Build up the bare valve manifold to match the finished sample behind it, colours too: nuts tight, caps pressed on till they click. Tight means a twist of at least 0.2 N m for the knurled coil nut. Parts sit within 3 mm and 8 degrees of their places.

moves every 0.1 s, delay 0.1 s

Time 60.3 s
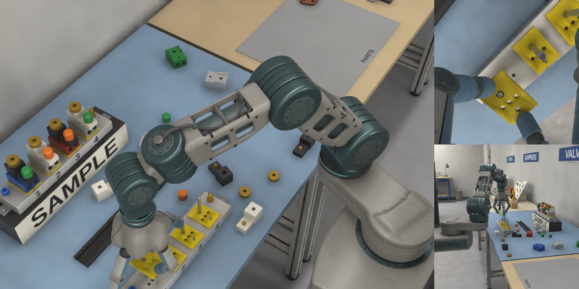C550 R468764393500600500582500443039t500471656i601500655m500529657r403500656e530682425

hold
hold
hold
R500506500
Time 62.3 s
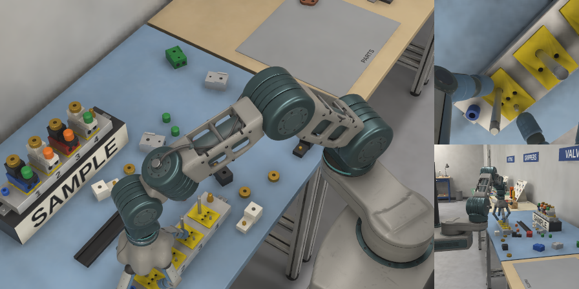C550 R468778392500600500582500443047t500466657i613500647m500532656r386500646e528687423

Rr492500493
R500497500
R500483500r498500498
R500466501
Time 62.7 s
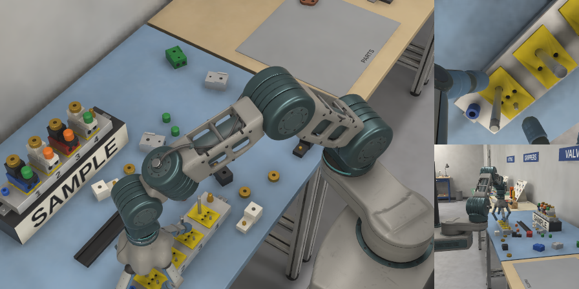C550 R468777392500600500582500443059t500461657i623500639m500539657r376500638e528686423

R500452502500502500500
R500448507500506500500t500505500m500495500
R499461524500520500500t500511500m500489500
R498479543500534499500t500511500m500489500
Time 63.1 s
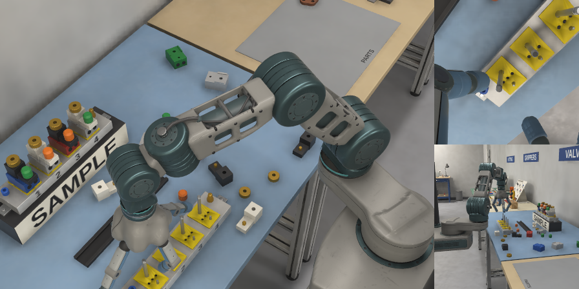C550 R468757394499600500578501437055t500464657i624500639m500537657r376500638e532681426

R498494554500543499500t500511500m500489500
R498503554500545500500t500511500m500489500
R498507552500546500500t500511500m500489500
R498508551500546500500t500502499m500497499e505504522
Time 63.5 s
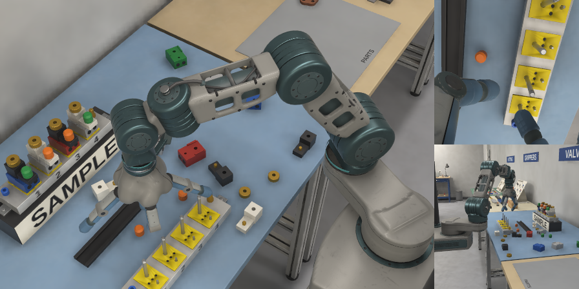C550 R467755416500600500525500403027t500478657i624500639m500524657r376500638e535678435

R497508553500546500500t500506497i498500501m500490496r504500503
R498508555500544500500t500501500i500500499m500498500r500500501
R498509556500537500500t500507498i498500502m500491497r503500503
R497509557500527500500t500509496i495500504m500487493r505500505
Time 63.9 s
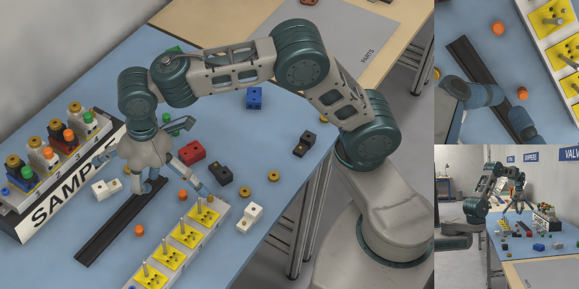C550 R466759439500600500460500408014t500483656i623500639m500517656r377500639e537679445

R497508558500515500500t500500502i501500499m500500502r499500499
R498509558t500498501i501500499m500500501r498500498
R498509557t500495503i504500497m500507505r496500496
R498509557
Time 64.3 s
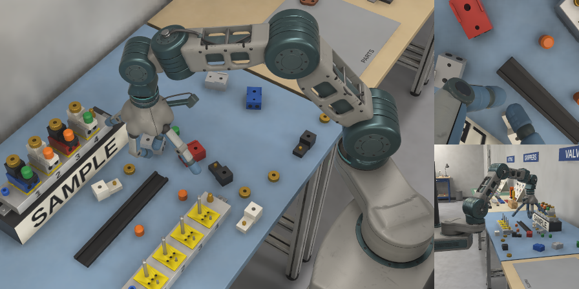C550 R466763464500600499443500418007t500486656i622500639m500512655r378500640e536681455

R497513556
R497518552t500499501m500502501
R498523538
R499525522
